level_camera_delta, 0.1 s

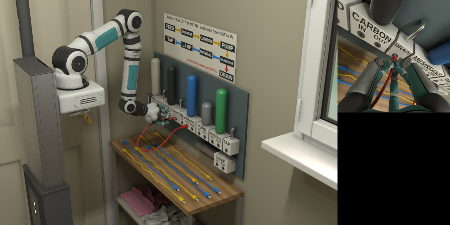R -8 941 2225, 78 44 44, 35 27 -90, 3, tips 0 -7 144, 7 -1 143, 4 8 145, -6 11 146, -10 -7 146. Base. Camera 1956, 0 38 93, 100 1 0

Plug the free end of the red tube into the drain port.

R503500501500500500534t500526478i467509467m479467462r524466460l538518460 B500500500
